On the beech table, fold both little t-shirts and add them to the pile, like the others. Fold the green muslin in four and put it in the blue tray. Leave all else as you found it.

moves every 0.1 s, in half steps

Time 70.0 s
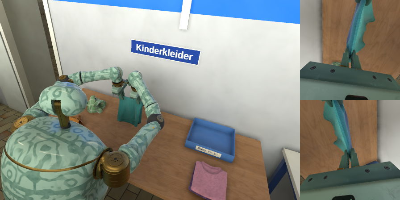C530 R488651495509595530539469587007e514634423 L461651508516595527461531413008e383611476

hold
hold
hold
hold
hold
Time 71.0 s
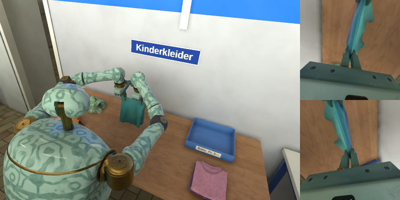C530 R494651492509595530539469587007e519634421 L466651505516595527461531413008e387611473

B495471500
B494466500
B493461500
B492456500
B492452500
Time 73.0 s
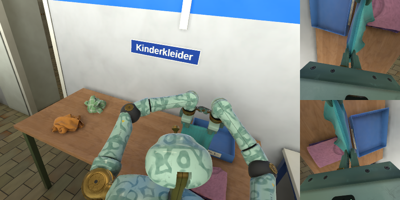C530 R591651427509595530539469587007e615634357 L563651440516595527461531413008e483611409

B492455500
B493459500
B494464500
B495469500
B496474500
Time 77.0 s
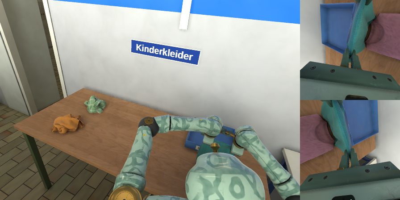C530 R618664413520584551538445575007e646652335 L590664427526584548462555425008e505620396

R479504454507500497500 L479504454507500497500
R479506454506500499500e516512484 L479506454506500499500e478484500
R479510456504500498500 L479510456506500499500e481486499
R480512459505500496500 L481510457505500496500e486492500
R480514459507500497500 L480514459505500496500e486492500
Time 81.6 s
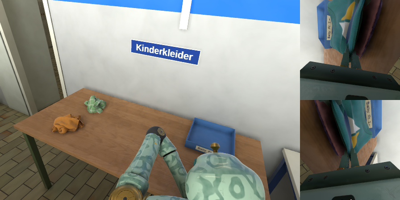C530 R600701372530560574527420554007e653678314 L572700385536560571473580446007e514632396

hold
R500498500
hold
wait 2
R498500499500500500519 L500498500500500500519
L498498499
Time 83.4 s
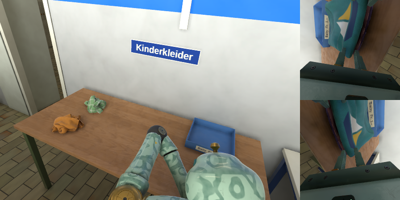C530 R597699366529564572528423557026e649684313 L569699379535564568472577442026e515630395

R491482489485500507500e503464534 L493480483485500507500
R493472495483500507500e519420557 L495472489483500507500
R497464493479500510500e523400555 L496464495480500511500
R500460490476500510500e525402541 L497460498478500511500
R502458497476500510500e521410526 L500456500479500510500
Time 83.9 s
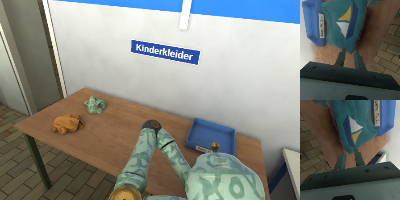C530 R595691363523577559534437570026e653666324 L567690376529578556466563430026e507622396

R502458504479500510500e516424516 L501458503479500510500
R504460508479500510500e516434509 L504460508479500510500
R505460511479500510500e512442504 L506462512479500510500
R506458516478500511500 L509460516479500510500
R509458518479500510500 L509458518479500510500
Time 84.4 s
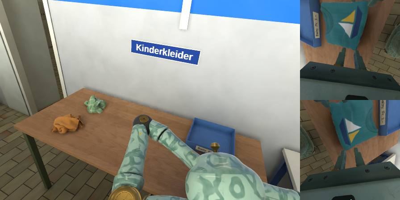C530 R596680365515590542539456581026e657649326 L569680378521590538461544419026e498617397

R513458524480500511500 L511458522479500510500
R512460525482500509500 L512460525483500507500
R507476515 L507476515489500505500
L502492504
R500498500500502500500
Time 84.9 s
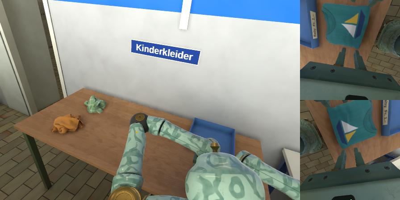C530 R599672370510595530541469586026e657643326 L571672383516595526458530414026e496615396

hold
hold
R499500497
hold
B500501500
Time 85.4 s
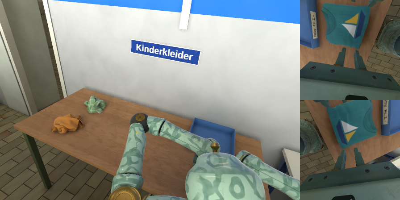C530 R599672370510595529541469586026e657643326 L571672383516595526459531414026e496615396

B501505500
B501511500
B501517500
B502523499
B503529499
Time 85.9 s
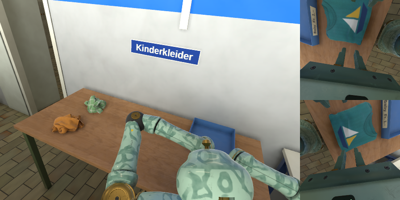C530 R593672373510595530542469586026e651643330 L565672386516595527458531414026e490615400

B504534499
B504539499
B504543499
B505547499
B506552499
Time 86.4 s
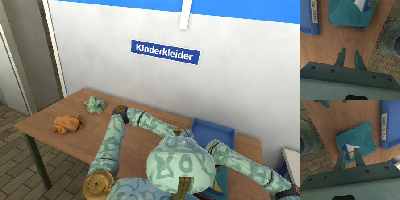C530 R574672383510595530542469585026e632643340 L546672397516595527458531415026e471615411

B506557499
B506560499
B506563499
B507566499
B507568499
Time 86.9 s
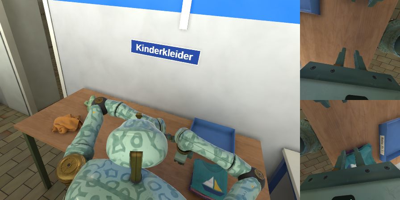C530 R546672400510595529542469585026e603643356 L518672414516595526458531415026e443615428

B507570499
B508571498
B508572498
B507573499
B507573499
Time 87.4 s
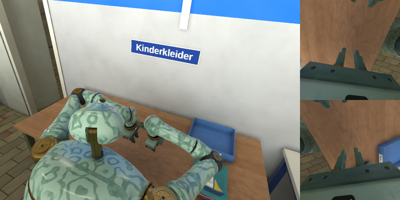C530 R513672420510595529543469585026e570643375 L485672433516595526457531415026e410615448

B508573498
B508572498
B507569499
B507568499
B507566499
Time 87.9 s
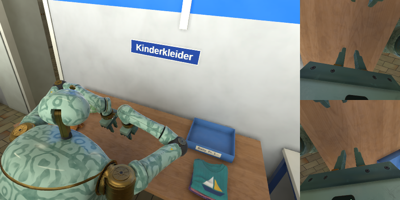C530 R480672439511595529543469585026e537643395 L452672453516595526457531415026e377615468

B506563499
B506561499
B506557498
B506553499
B505549499
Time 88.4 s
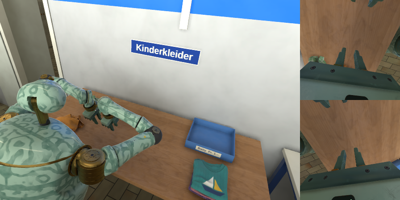C530 R452672455511595529543469585026e510643411 L425672469517595526457531415026e350615484

B504544499
B504539499
B504535499
B503529500
B502523500
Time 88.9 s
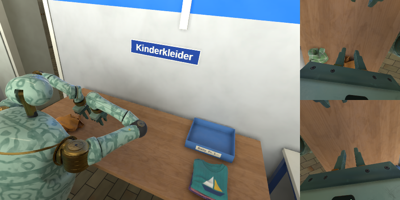C530 R435672466511595529544469585026e492643421 L407672480517595526456531415026e333615495

B502518500
B502513500
B501507500
hold
hold
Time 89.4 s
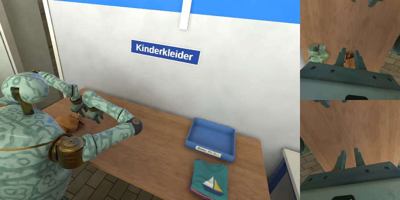C530 R430672469511595529544469584026e487643424 L402672483517595526456531415026e328615498

hold
hold
L478500514496486499526
L459498528492472497500
L452498535491468496500
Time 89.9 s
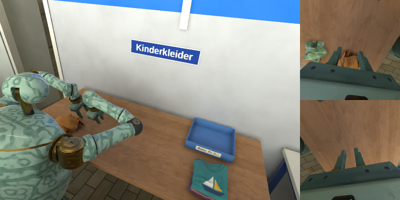C530 R430672469511595529544469584026e487643424 L398672486515596525465529411052e323615499

L453500533490468498500
L455500530490468498500
L457500531491470499500
L458500529491470499500
L459502528491468499500
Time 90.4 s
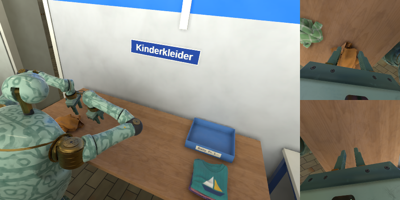C530 R430672469511595529544469584026e487643424 L386672494511597520494520402052e310615498

L460502526491468499500
L462500527491470499500
L465500527494470498500
L467502523494470498500
L469502520493470500500
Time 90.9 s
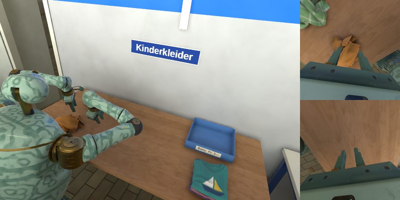C530 R430672469511595529544469584026e487643424 L376673501508599515523513404052e300616496

L470504518493472500500
L472504519494472501500
L472504519494472501500
L475508519494470501500
L476510517494470501500
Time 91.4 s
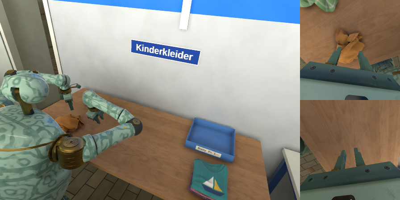C530 R430672469511595529544469584026e487643424 L369674506505599511546508411052e294616495

L475514515493472500500
L475516515494472498500
L477518516496472499500
L480520515494474501500
L482522512494474501500
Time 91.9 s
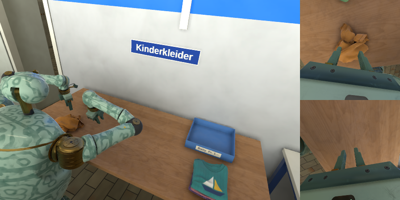C530 R430672469511595529544469584026e487643424 L362680511502600505569502428052e291619494

L482522512494474501500
L482522512496474502500
L483526510496474502500
L486526510496474499500
L487524508497474501500
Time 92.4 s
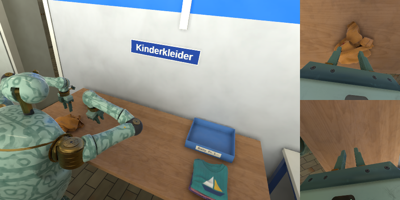C530 R430672469511595529544469584026e487643424 L358687514501600501585500448052e289621494

L492514504499484502500
hold
L501500498
hold
L498502499
